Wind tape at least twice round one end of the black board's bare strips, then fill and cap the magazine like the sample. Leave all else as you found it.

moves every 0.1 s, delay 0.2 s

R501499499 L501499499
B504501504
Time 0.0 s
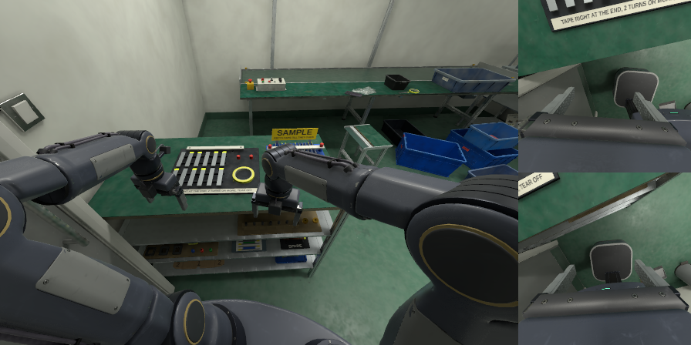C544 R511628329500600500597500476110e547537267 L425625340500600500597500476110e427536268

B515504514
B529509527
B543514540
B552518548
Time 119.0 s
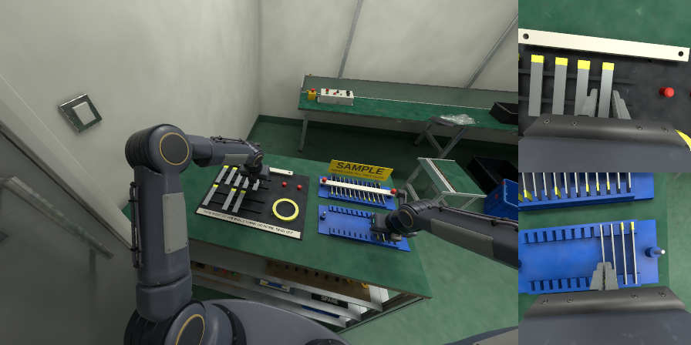C544 R600654333508594532597500477010e599547254 L496654393508594533597500475023e450556321

R499497499 L499498499
R499492499 L499488499
R499486499 L501475499501501500500
R498479499500499501500 L506465496500509500500
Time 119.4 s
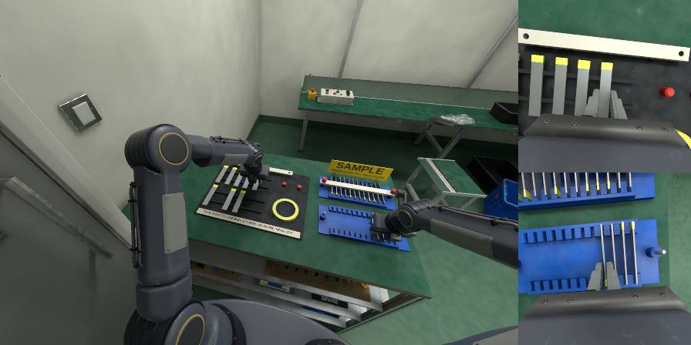C544 R600654333508594532597500477008e599547254 L496654392508594533597500475019e450556321

R494474502500498503507 L512463493500519501500
R485475509500496507500 L520474489500532501500
R473480515499493512500 L528488486500544501500
R465487519499491516500 L531497485502549499500
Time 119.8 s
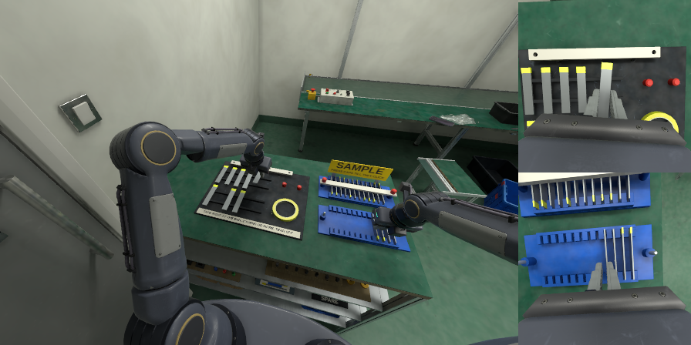C544 R599646333506595532598501478008e597545250 L498642391512594532593501463019e447553317

R462490521499490518500 L531498484504550498500
R461490522500489519500 L531498483507549496500e484521516
R459490522500489519500e523524521 L532498483509550495500e485525518
R460490522500490519500 L531498484512548493500
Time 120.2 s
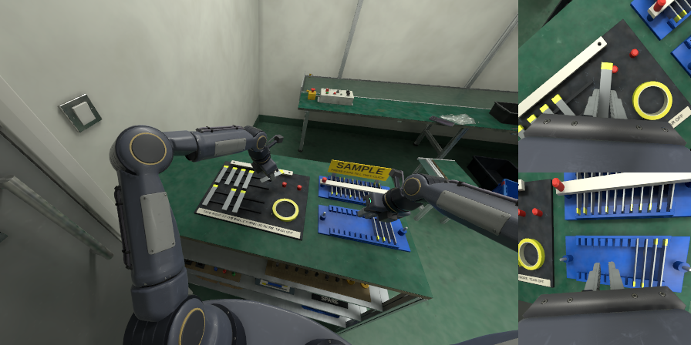C544 R584639342479593529596525491015e601548253 L512638384532593518542503410019e441557321

R459489522501490519500 L532498483514549492500
R462489521501490519500 L531498483516547490500
R463489520501491518500 L531497482517547488500
R469491517501493515500 L531497483519545486500
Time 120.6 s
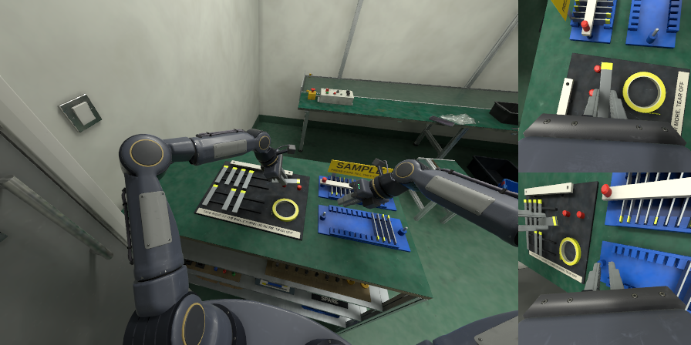C544 R568635351451584525587550505015e609558262 L526638378549587505477519405019e436567328

R474492513502494512500 L531497483521544485500
R482495508501496509500 L529496484522540485500
R487496505501497507500 L526496485521535485500
R492497504501498504500 L520497488516526487500
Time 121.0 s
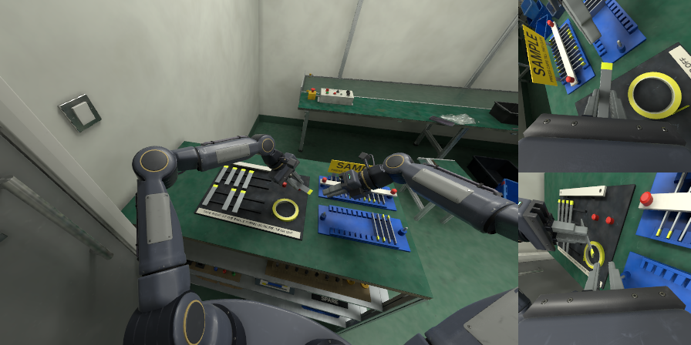C544 R556632358433571520574566514015e613568271 L539637371564576491433550444019e434581335

R495498502500499502500 L513498492511518490500e502525508
R496498501500499501500 L507499495507510494500e501517505
L503499497504505497500
R498499500 L502499497502502499500
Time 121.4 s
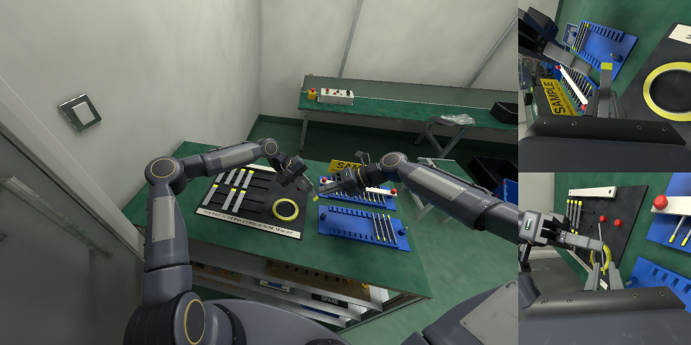C544 R553631359428568518570570516015e614571275 L546636367572567483430569481019e434593340

R499499499500500501500 L501499498501501499500
R499499499
hold
hold
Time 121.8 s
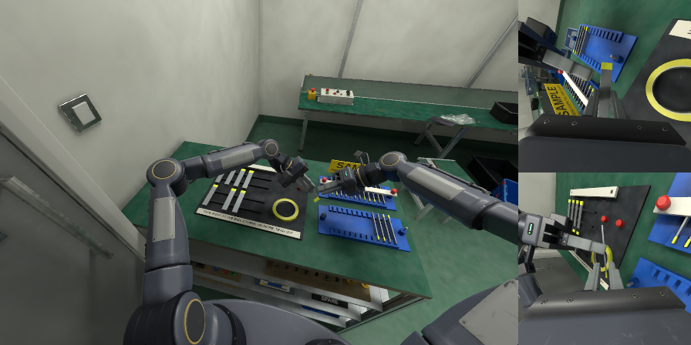C544 R553631360428567518569571517015e614572275 L547636367573566483431571485019e435595341

R494504501
R489509502
R486512502
R488510502500500499485
R492506501
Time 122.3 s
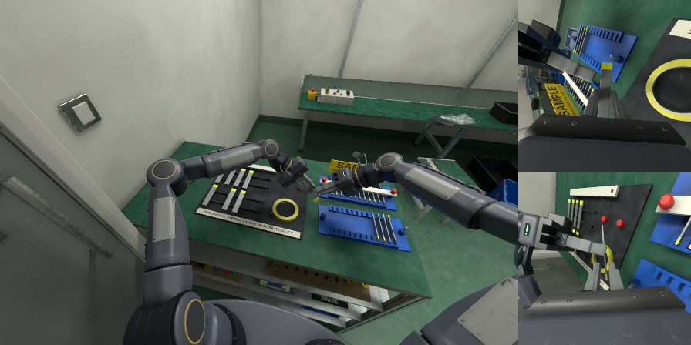C544 R551633360427566517569571517015e614573277 L547636367573566483431571485019e434595341

hold
hold
hold
hold
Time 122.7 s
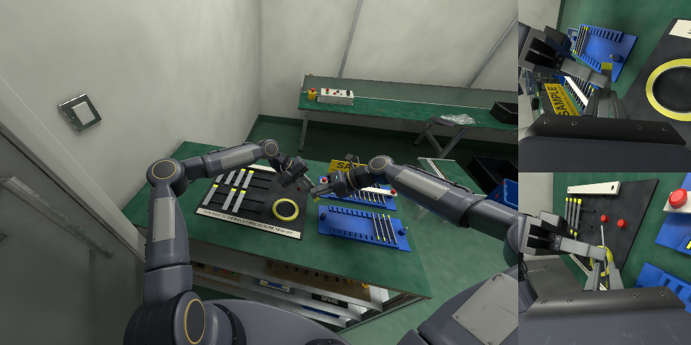C544 R547636361428567517569570517014e613574279 L547636367573566483431571485019e435595341

L500500499500500500510
L500500499500500500508
hold
hold
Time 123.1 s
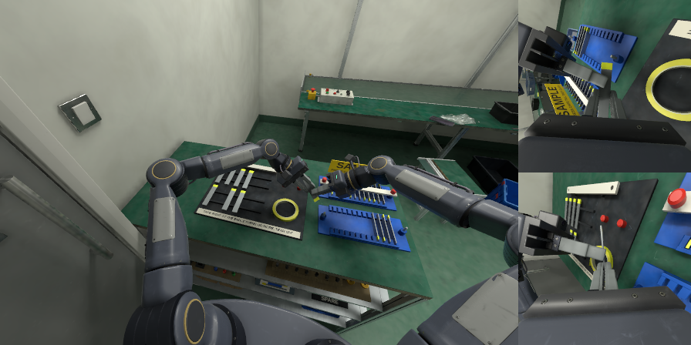C544 R547636361428567517569570516002e613574279 L547636367573566482431571485019e434595341

R502500498 L498499499500500501500
R510504494500502497500 L491495500498497502500
R522508488499504493500 L482492502495492504500
R538509477497508483500 L470497502487480510500
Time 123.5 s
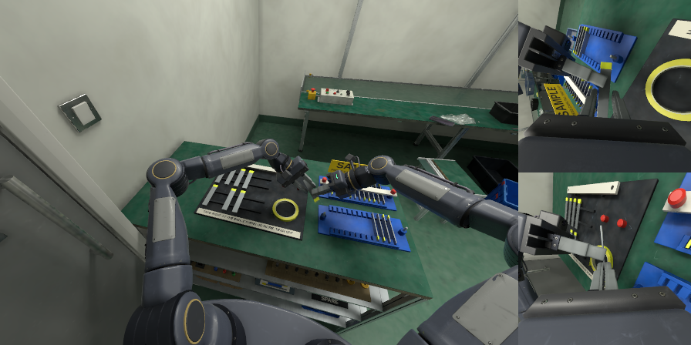C544 R548636361428567517569570516002e613574279 L547636366572567482431571485027e435595341

R552507468495511475500e485458465 L463504501480468515500
R559505462495514470500e478454461 L459507499477460517500
R561505461496515470500 L459508499478457517500
R561504461497515470500 L457508500479455515500
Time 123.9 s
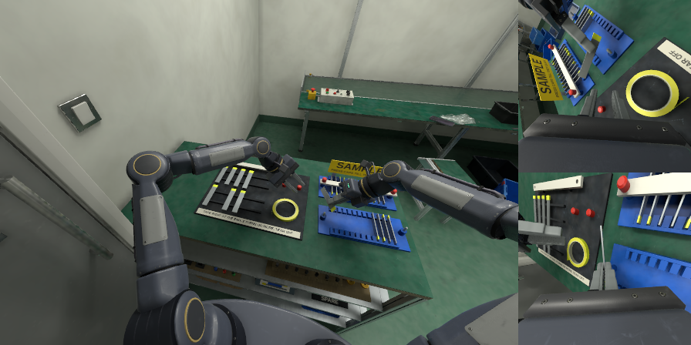C544 R565639351450584522586550504002e610563269 L535636367566575491433553449027e429585336

R556502464498514472500 L457508500480454513500
R543501472499511478500 L458508501482452511500
R530500481499508485500 L458508500484451510500
R518500489499504491500 L458507500487450508500
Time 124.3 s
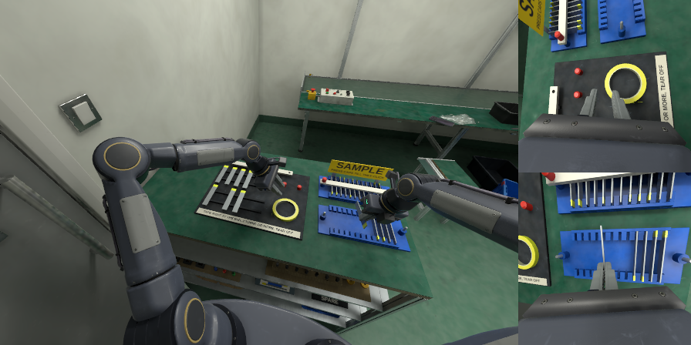C544 R589641336492597525598512484002e599547255 L517640368551586505474521406027e426567324

R509499494500502495500 L457507500489450507500
R504499496500501497500 L458507500491450505500e510477475
L458507500493449503500e510480477
L459506500496450501500e511482479
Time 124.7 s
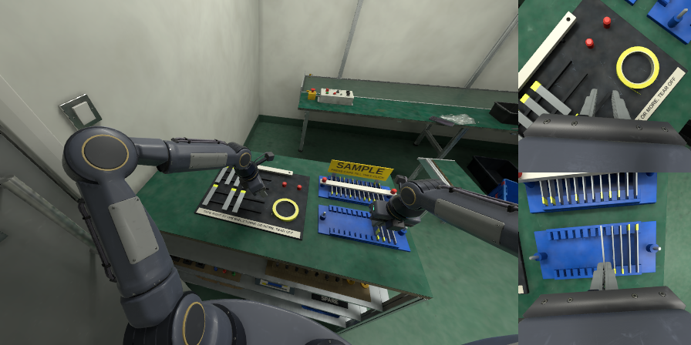C544 R595641333504597524598501478002e595544251 L502643368535592517533505406027e430552312

L463505500499454500500e511485482
R500500499 L471504499500465500500
L479502499500475499500
L489501499500486499500
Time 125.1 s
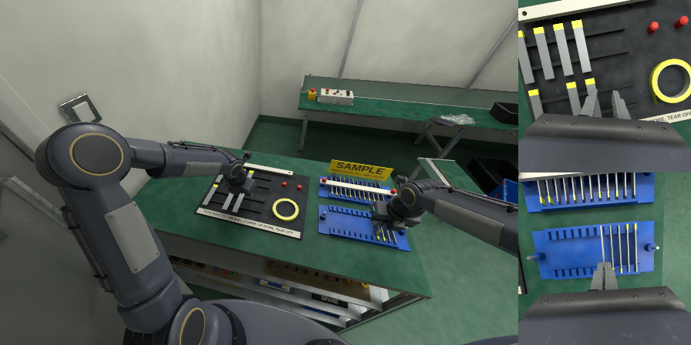C544 R596641332505597524597500478002e595544251 L484646369515594530589501455027e434545303

L494500499500492500500
L497500499500496501500
L498499499
L499500499
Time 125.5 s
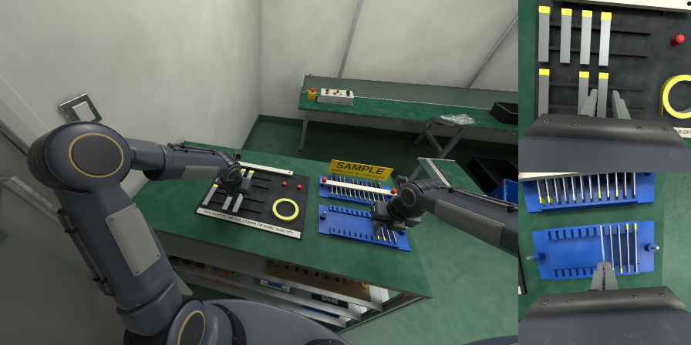C544 R596641332505597524597500478002e595544251 L480646368509594533596500472027e435543300

hold
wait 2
R500504500
R500509500
R500514501
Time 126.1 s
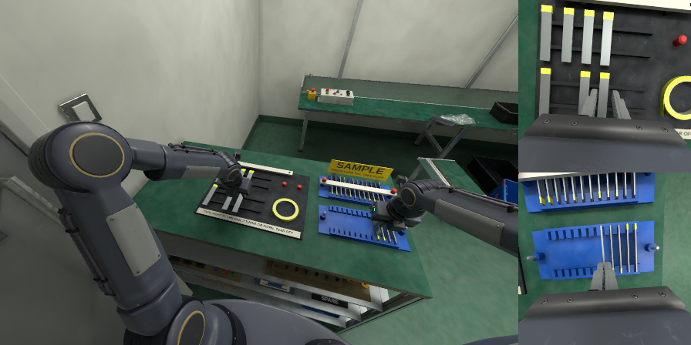C544 R596641332505597524597500478002e595544251 L479646368509594533596500473027e436543300

R500515501499500500500
R500514502
R501512503499500500500
R501508502
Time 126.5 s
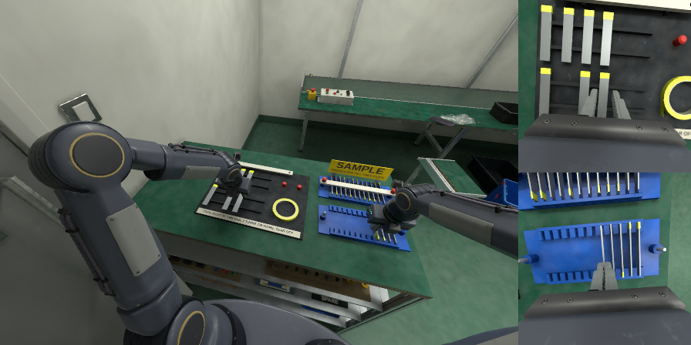C544 R596648333505597523597500478002e597546254 L479646368509594533596500473027e436543300

R500506502 L499500499
R500504501503500499500 L498507499
R500505499506500499500 L497515499
R500505498507500498500 L498518499
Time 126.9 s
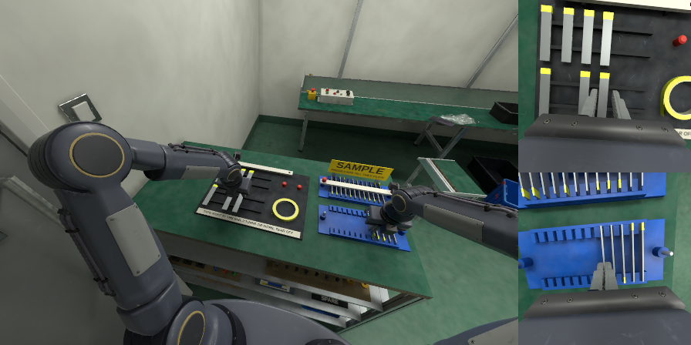C544 R596651334505597522597500477002e598547258 L479646368509594533596500473027e436543300

R499505497507500498510 L499515499501500499473
R499502498504500499507 L500509499
R499500498502500500500 L499503498500499500500
hold
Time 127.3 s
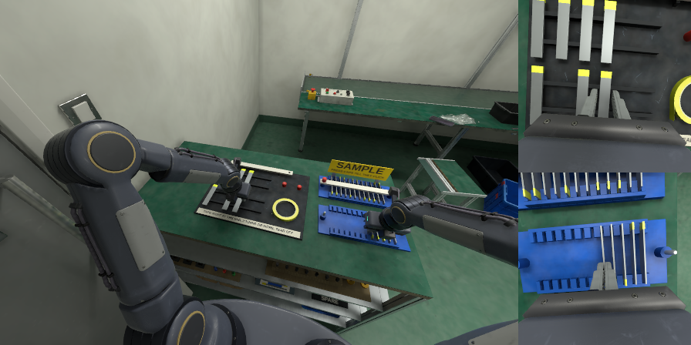C544 R596654334507595531597500478002e597546256 L479653368509594533596500473027e437545304

L499499499500500500500
hold
R500497500 L500498499
R500487500 L502489499
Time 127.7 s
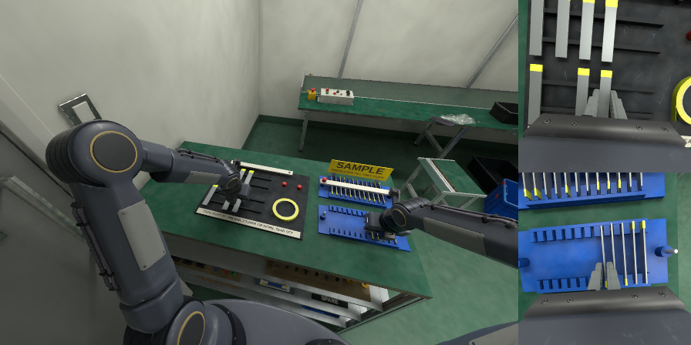C544 R596654334507594532597500478008e597546256 L479654368509594533596500473019e438545304

R497475500500501501507 L506479498499499498500
R481468503499502508500 L524476494494497491500
R462467508498504516500 L543480489488496484500
R446474513497505523500 L558486486484495479500
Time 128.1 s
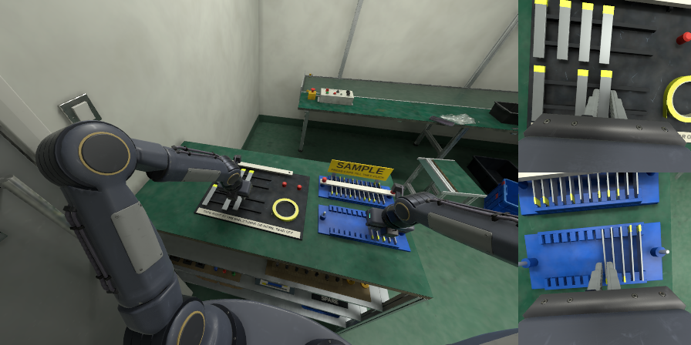C544 R596649334507595532597501477008e596545253 L480650368510594533596499474019e436544302

R436480515495506528500e511509513 L565489484482494478500
R431483515493506530500e515514520 L567489483480494478500
R431483515492506530500e515517525 L567488483479494478500
R433483515491506529500 L563488483479495480500
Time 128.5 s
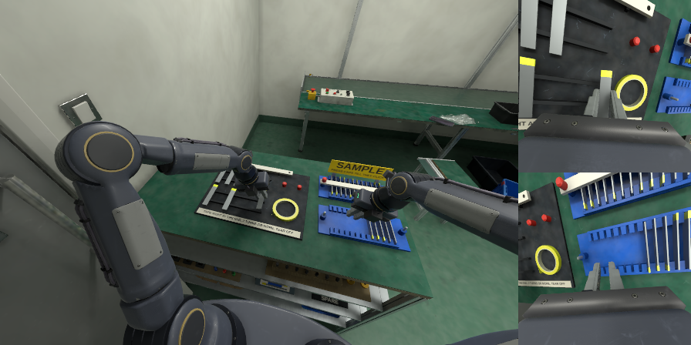C544 R572637339476593527589532468015e597545254 L505643362536593512593466486019e436547307

R439483513491505526500 L556489485480496482500
R453487510492504521500 L543491488484497487500
R467490506494502515500 L529494492489498491500
R481494503497501508500 L516496495494499495500
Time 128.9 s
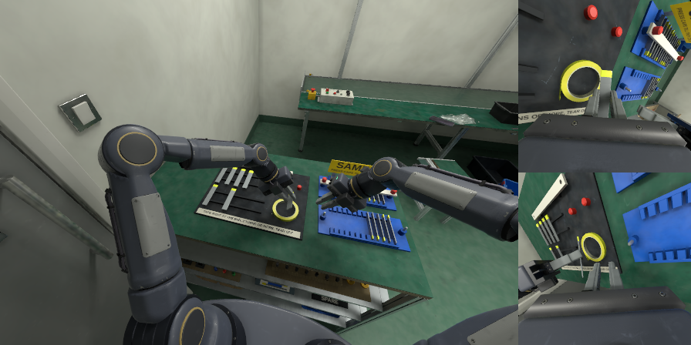C544 R546630345444581519569558456015e601552264 L530638356559580490580441506019e438555318

R489496502499501504500 L508498497497499497500
R495499500499501502500 L503499498
R498499499 L502499498
R499499499 L501499499500500500500
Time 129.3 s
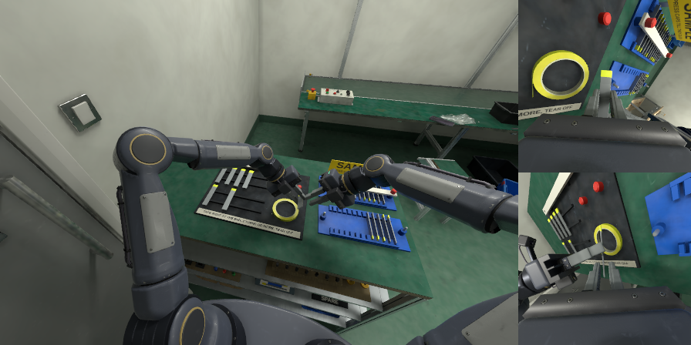C544 R539628347436575516562563452015e602555269 L536637354564575484577437512019e440559323

hold
L499500499
hold
hold
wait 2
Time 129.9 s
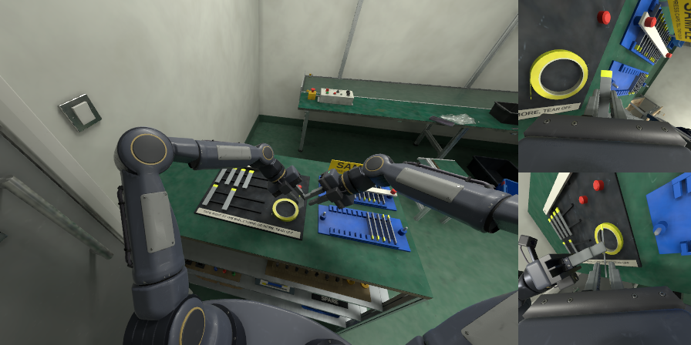C544 R539628347436575516561563452015e603555269 L536637354565575485576437513019e440559323

R495505500
R490511502501499500500
R488513502
R490511502501499500485
R493507500
hold
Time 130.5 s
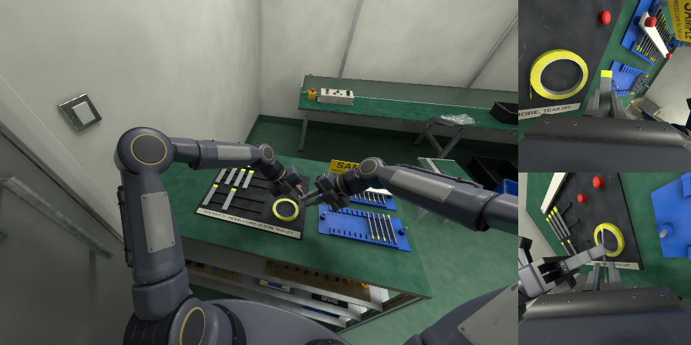C544 R536631348435575516561563452015e602557272 L536637354565575485576437513019e440559323

hold
hold
hold
L499499499499500500510
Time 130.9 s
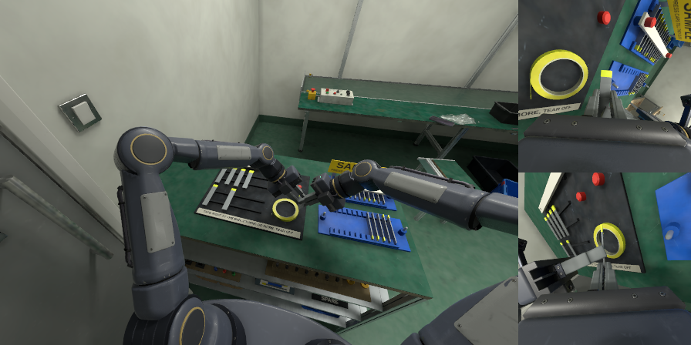C544 R534634348435575516561563453002e602558273 L536637354565575485576437513019e440559323

L499499499499500500508
hold
hold
R501500499 L499499500
R509505497501500498500 L491496504502501501500
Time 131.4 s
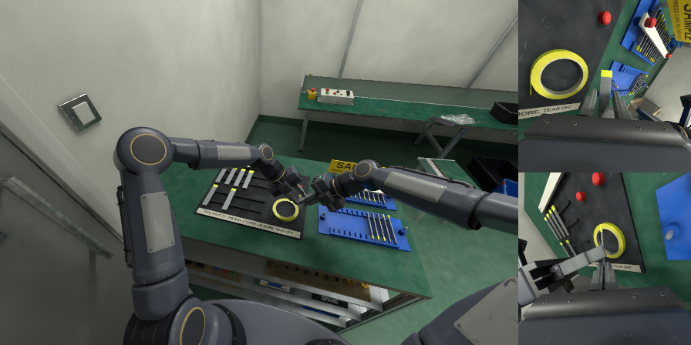C544 R534633348435575516561563453002e602558274 L536637354565575485576437513029e440559323

R519509494502499495500 L481493510505501503500e492496495
R536510489504498487500 L467498524512502509500e493493492
R550508486506496479500 L457507537517503514500e499492492
R560507483507494474500 L450513546520504518500e503493493
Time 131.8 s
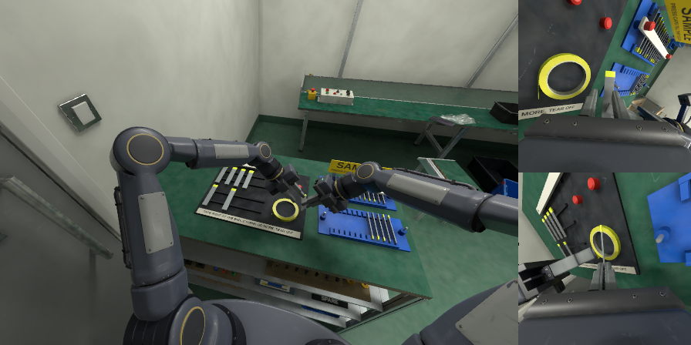C544 R538636347437576517564562454002e603557272 L533636356563576486578438511027e438558321

R562506482507493473500 L448513546520504519500
R562506482505493472500 L448513546520505520500
R563505483504493472500 L448512547520505521500
R557504484503493475500 L450511545518505520500
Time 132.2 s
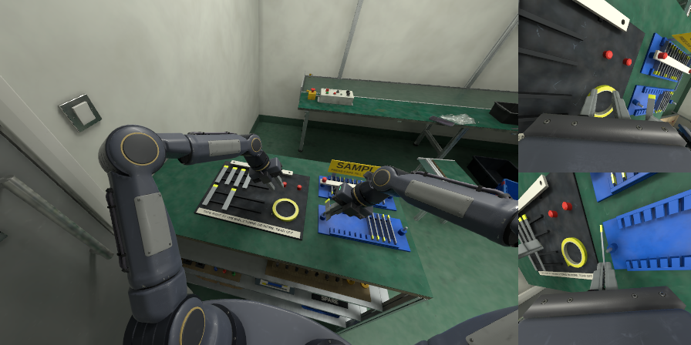C544 R557639342459589520581545463002e599549261 L517639371547588502588453495027e439556319

R549503486502494478500 L454509541516505519500
R535502490501496484500 L465507531512504515500
R522501494500497490500 L477504521508502511500
R512500496500498494500 L486502511504501507500
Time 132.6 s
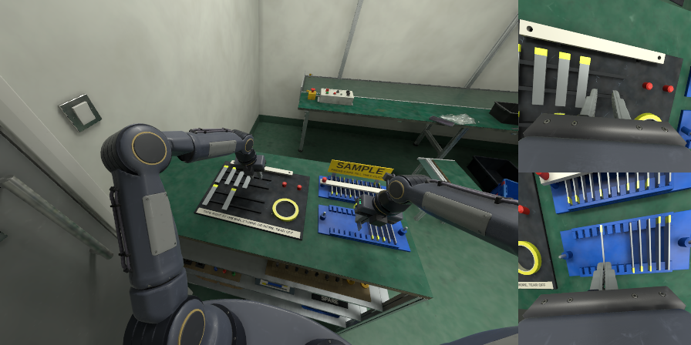C544 R584641335495597523596511475002e595544254 L493645392519595526597486478027e442555319

R506499497 L492501506502500504500
R503499498501500498500 L496500502
L498500501501500501500
hold
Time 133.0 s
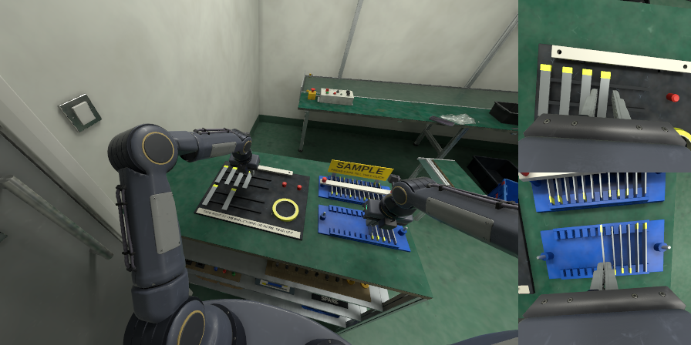C544 R591642333504597524597501478002e594543253 L486646398509594532597499476027e444555320

R500499499
hold
hold
hold
